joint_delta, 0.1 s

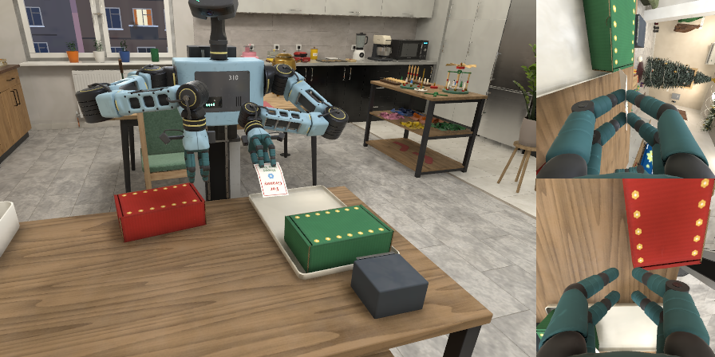R joints 83 41 -77 102 86 -100 -120, 471 -144 976, 0 -1 -100, -100 -1 0, 16, tips 18 -16 131, 19 16 131, -19 16 131, -19 -16 131. L joints 60 31 -83 131 1 -100 -96, 481 55 989, 89 0 -45, 45 1 89, 0, tips 18 6 130, 19 -5 130, -19 -4 130, -19 8 130. Torso joints 683. Base. Camera 1409 -248 1371, -87 29 -40, 31 95 2

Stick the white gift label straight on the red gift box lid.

R499501500500500501499501t500500500i500501500m500500500r500500500 L500498500498500499500500t500490495i501514493m501515493r501482491 B485462509
